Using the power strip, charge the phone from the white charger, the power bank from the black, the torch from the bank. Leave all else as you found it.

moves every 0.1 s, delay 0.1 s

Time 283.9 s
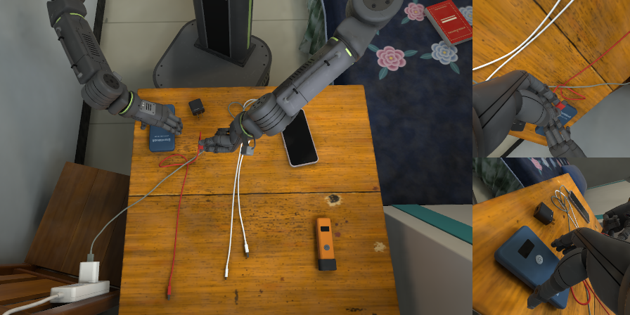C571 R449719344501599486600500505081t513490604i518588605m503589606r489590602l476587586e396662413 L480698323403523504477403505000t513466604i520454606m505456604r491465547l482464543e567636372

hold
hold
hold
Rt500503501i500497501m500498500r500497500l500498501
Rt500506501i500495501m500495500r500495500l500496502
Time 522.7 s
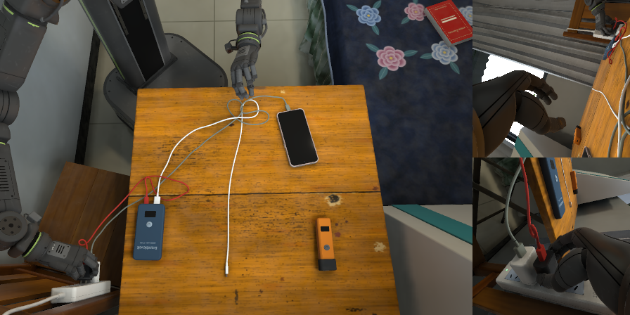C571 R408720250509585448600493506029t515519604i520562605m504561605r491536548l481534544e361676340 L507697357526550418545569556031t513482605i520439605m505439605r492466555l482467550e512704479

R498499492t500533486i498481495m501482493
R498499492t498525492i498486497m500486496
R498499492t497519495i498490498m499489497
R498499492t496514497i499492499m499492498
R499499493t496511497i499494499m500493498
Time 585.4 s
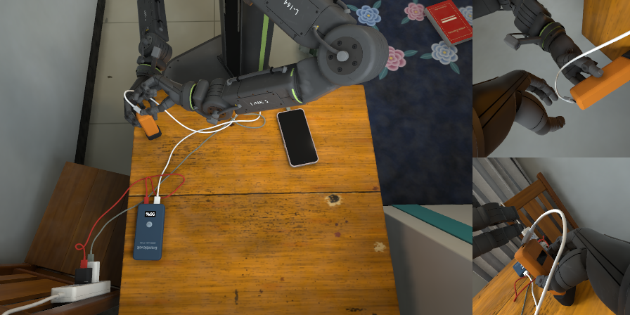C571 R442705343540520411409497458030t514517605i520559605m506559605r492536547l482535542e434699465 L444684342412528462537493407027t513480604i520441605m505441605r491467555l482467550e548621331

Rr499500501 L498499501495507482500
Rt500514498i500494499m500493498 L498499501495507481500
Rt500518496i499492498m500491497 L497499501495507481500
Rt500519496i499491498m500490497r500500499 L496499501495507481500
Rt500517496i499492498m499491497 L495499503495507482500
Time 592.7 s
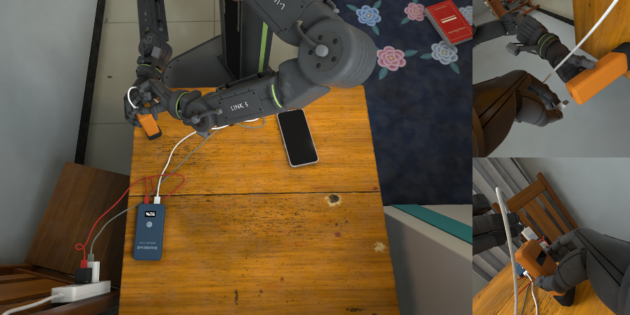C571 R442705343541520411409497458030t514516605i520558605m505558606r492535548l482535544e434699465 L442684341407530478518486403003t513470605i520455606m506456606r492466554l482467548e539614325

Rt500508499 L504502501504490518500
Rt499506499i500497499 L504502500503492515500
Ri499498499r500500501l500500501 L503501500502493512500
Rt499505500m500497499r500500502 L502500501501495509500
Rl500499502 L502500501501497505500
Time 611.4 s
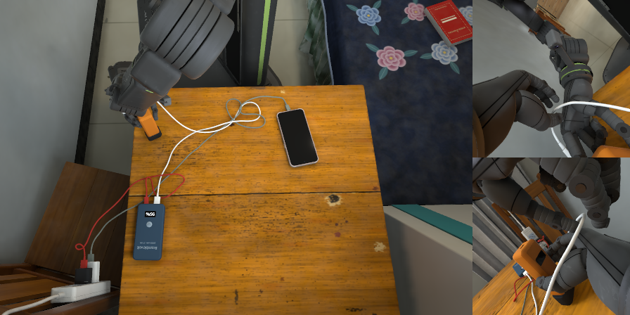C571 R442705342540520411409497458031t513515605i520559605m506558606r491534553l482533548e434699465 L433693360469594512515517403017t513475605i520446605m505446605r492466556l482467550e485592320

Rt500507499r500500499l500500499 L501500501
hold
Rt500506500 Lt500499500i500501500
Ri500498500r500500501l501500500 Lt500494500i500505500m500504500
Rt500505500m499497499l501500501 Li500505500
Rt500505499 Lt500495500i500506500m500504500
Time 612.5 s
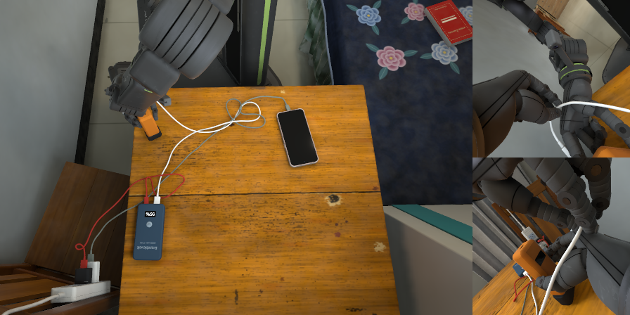C571 R442705342540520411409497458031t513515605i520559606m506558606r492534553l482533548e434699465 L433693360470595512515517403000t513467605i521455606m505453606r492466556l482467550e484592320

Lt500494499i499506498m500507499
Lt500497498i499503499m500508498
Lt500494498m500504498
Lt501486496i498506498m499505497r500500499l500500499
Lt501479493i497509497m498508495r500500497l500500498
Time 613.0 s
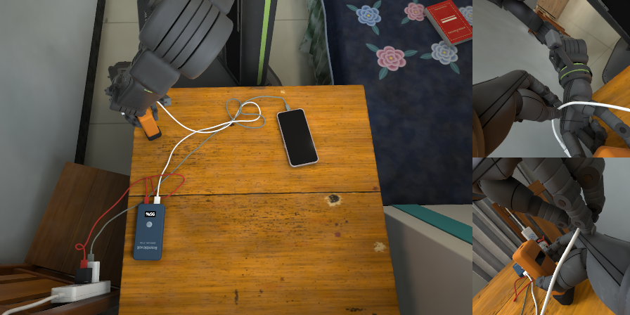C571 R442705342540520411409497458031t513515605i520559606m506558606r492534554l482533549e434699465 L433693360470595512515517403000t513468606i521457606m506457607r492466556l482467550e484592320

Lt502476491i496510496m498510494l501500498
Lm499511494l501500498
Li497510496r500500498l501500498
Lr500500498l500500498
Lr500500498l500500498
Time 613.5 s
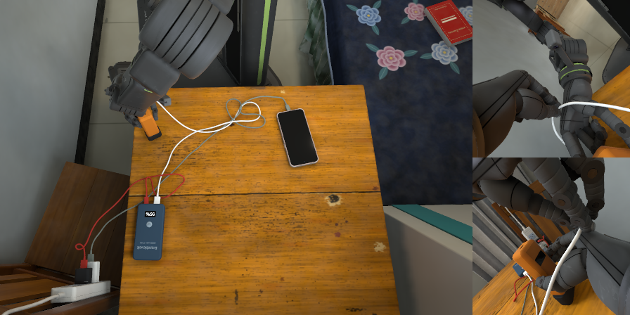C571 R442705342540520411409497458031t513515605i520559606m506558606r492534554l482533549e434699465 L433693360470595512515517403000t512465606i518458605m503457606r492466553l483467548e484592320

Lr500500498l500500498
Lr500500498
Lr500500498l500499498
Lr500499498
L500499501
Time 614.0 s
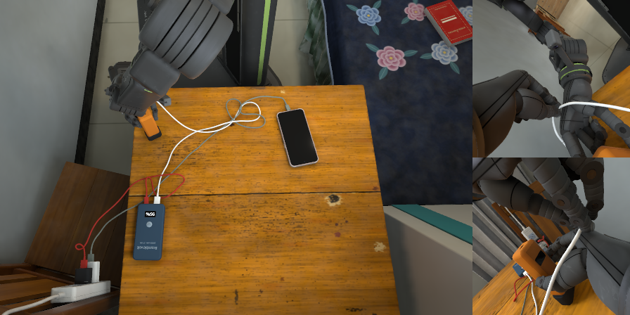C571 R442705342540520411409497458031t513515605i520559606m506558606r492534554l482533549e434699465 L433693360470595512515517403000t512465606i518459605m503457606r492466549l482467545e484592320

L500496501l500499499
L500492501r499499499
L500486501e507492503
L500482501e512490503
L501478500r500499499e514487505
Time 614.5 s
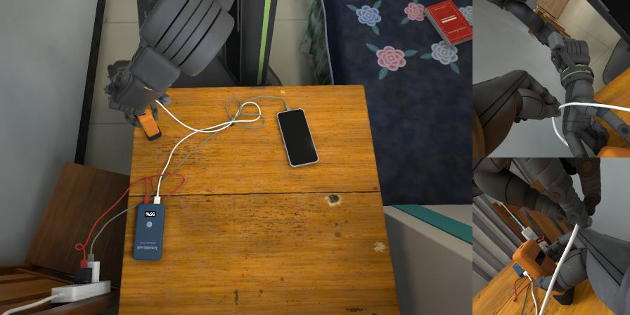C571 R442705342540520411409497458031t513515605i520559606m506558606r492534554l482533549e434699465 L433691360470595512514517403000t512465606i518459605m503457606r491465547l482465543e485590321

L503475499e516485506
L504474498e519485506
L505474497e519485507
L505476496
L505478496
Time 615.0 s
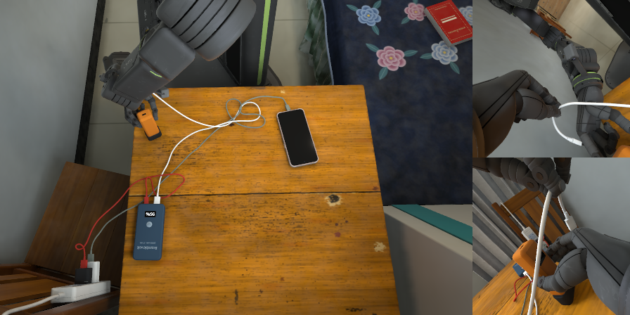C571 R442705342540520411409497458031t513515605i520559606m506558606r492534554l482533549e434699465 L434681359470595512515517403000t512465606i518459605m503458606r492464547l482465543e492585323

L504481497e515492505
L503485498e514496503
hold
L501495500
hold
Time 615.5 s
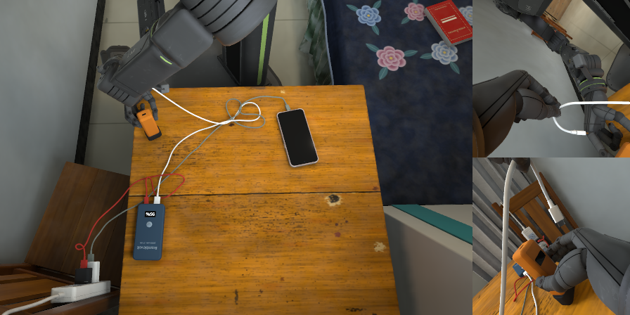C571 R442705342540520411409497458031t513515605i520559606m506558606r492534554l482533549e434699465 L436675358470595512515517403000t512465606i518459605m503458606r492464547l482465543e498581325

hold
hold
hold
L507495498499500500500
L514491494498500499500
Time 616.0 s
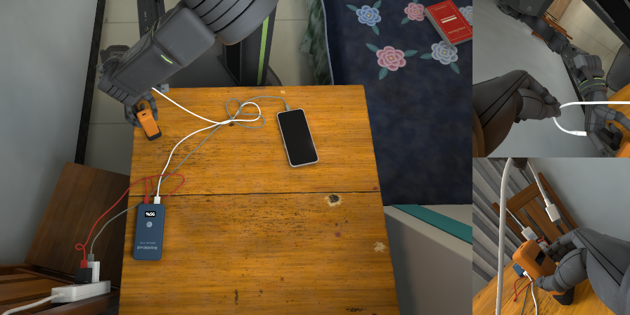C571 R442705342540520411409497458031t513515605i520559606m506558606r492534554l482533549e434699465 L436674357470595512515517403000t512465606i518459605m503458606r492464547l482465543e498581325

R501499501 L523487487495499499500
L529486481493499498500e531485515
L531491473490498497500e530486516
L532497466489498496500e527491513
L531503460487497495500e522494510
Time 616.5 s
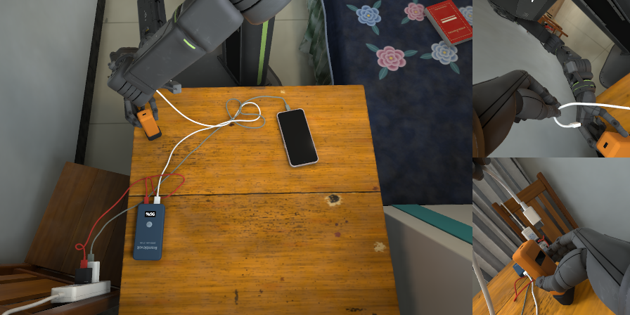C571 R442705342541520411409497458031t513515605i520559606m506558606r492534554l482533549e434699465 L444670351471596505516510402000t512465606i518459605m503458606r492464547l482465543e508576330

L530507458487497495500
L529509457486497495500
L529511457485497494500e507495507
L528513458483497494500e505496506
L528515459481496493500e499495505
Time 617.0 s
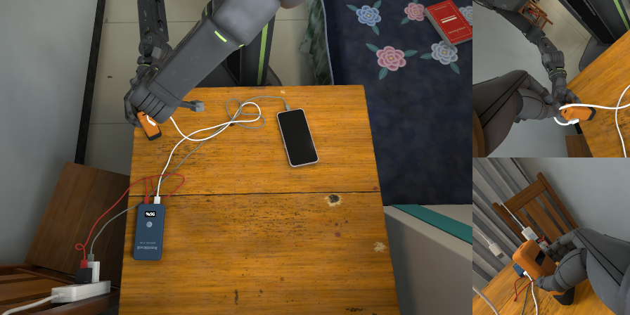C571 R442705342540520411409497458031t513515605i520559606m506558606r492534554l482533549e434699465 L456673334477596488520492402000t512465606i518459605m503458606r492464547l482465543e515574333

L527518461479496493500e494494504
L525520463478495492500e490495502
L524522465477495492500e483495500
L523522466477495493500e474494499
L523523467477496493500e464494497
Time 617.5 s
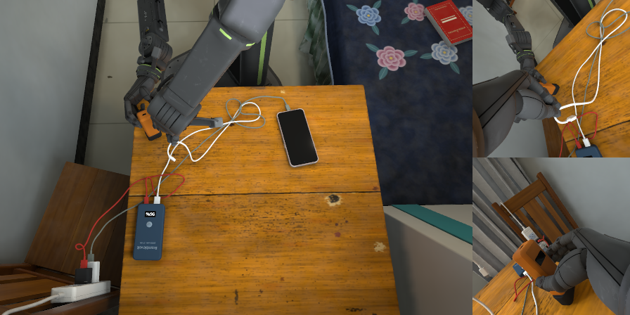C571 R442705342540520411409497458031t513515605i520559606m506558606r492534554l482533549e434700465 L466680317487591461523464410000t512465606i518459605m503458606r492464547l482465543e513573334

L522523468477496493500
L522523468477496493500
L521523469478496493500
L519520472481496494500e454511491
L517516477483497495500e465514491
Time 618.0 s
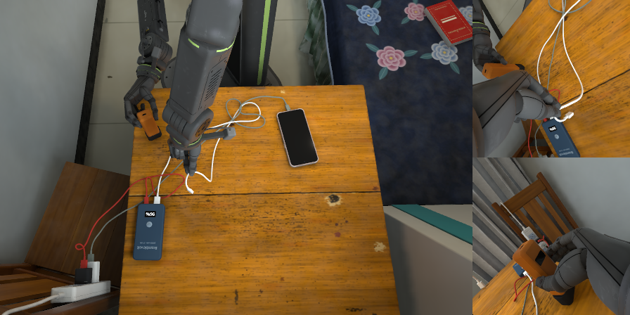C571 R442705342540520411409497458031t513515605i520559606m506558606r492534554l482533549e434699465 L476689302498576435524437426000t512465606i518459605m503458606r492464547l482465543e497572333

L516514479485497495500e476515490
L516513481485497495500e482517489
L515515479485497495500e484522486
L515515479485497495500e486523486
L513514481487497495500e490522487
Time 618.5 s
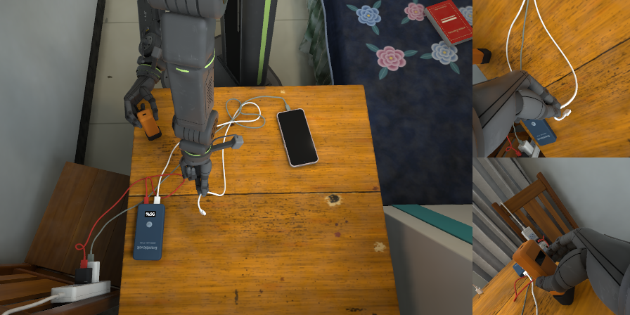C571 R442705342540520411409497458031t513515605i520559606m506558606r492534554l482533549e434700465 L482696293506560420522421442000t512465606i518459605m503458606r492464547l482465543e486578328

L511510486490498496500
hold
hold
hold
L501499500499500500500
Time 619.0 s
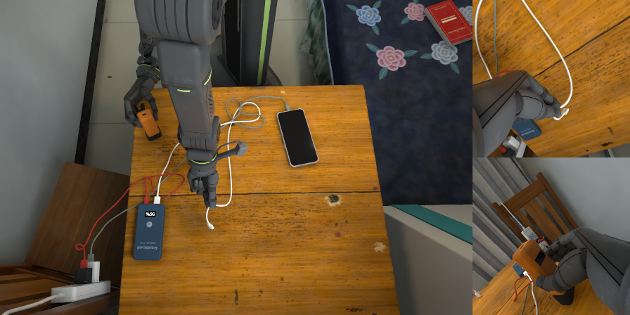C571 R442705342540520411409497458031t513515605i520559606m506558606r492534554l482533549e434700465 L486699287510549414520414453000t512465606i518459605m503458606r492464547l482465543e484584325

hold
L500499501
hold
hold
L501500501500504500500
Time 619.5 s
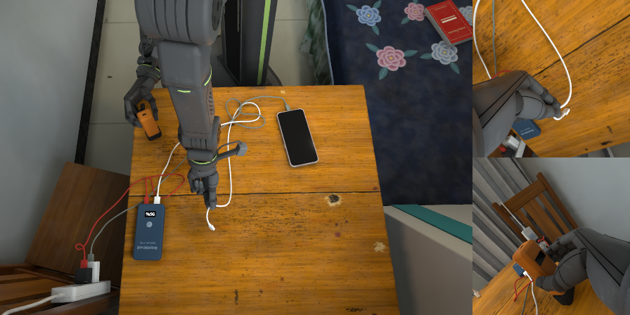C571 R442705342540520411409497458031t513515605i520559606m506558606r492534554l482533549e434700465 L486699286510549413520413454000t512465606i518459605m503458606r492464547l482465543e484584325

L502501501500510500500e521502495
L503502502500517500500
L504503502500523500500
L504503502500528500500
L504503502500532500500
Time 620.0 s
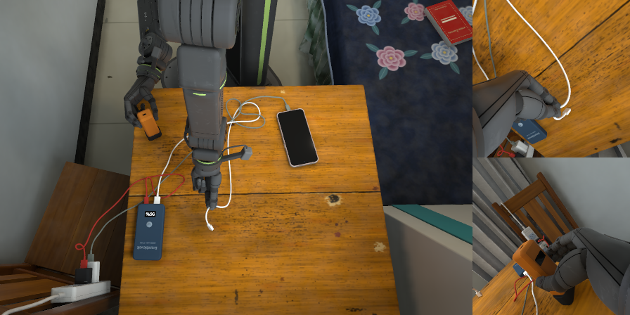C571 R442705342540520411409497458031t513515605i520559606m506558606r492534554l482533549e434700465 L486700287497549413512414451000t512465606i518459605m503458606r492464547l482465543e492585323

L504503501499533501500
L504504501499534501500
L505504501500534500500
L505504501500534500500
L505504500500534500500
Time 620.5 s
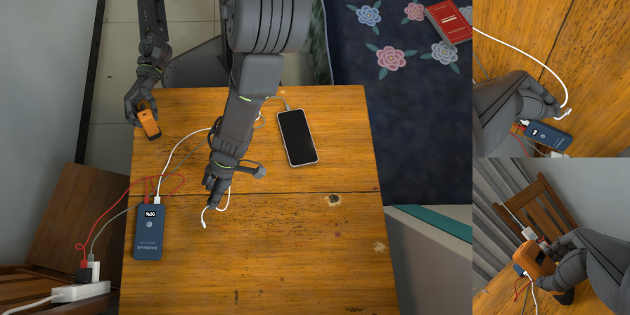C571 R442705342541520411409497458031t513515605i520559606m506558606r492534554l482533549e434700465 L486702287459548423490413451000t512466606i518459605m503458606r492464547l482465543e512588323

L505504499499533500500
L504505499499534500500
L503505499499534499500e559541519
L500505500500534500500e544540515
L499504500500534500500
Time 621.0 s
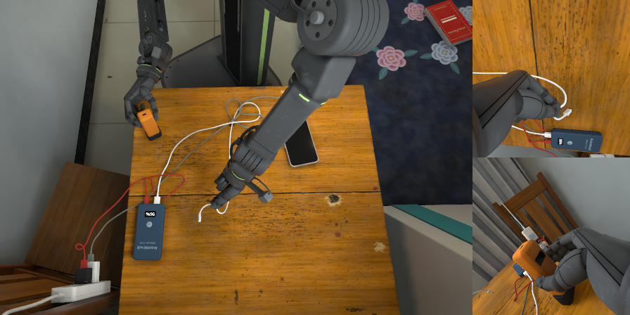C571 R442705342541520411409497458031t513515605i520559606m506558606r492534554l482533549e434700465 L488704287429549450469413461000t512466606i518459605m503458606r492464547l482465543e538599329

L499503499500534501500
L499503499500534501500
L500503498500534501500
L500503498500534501500
L500503498499534500500
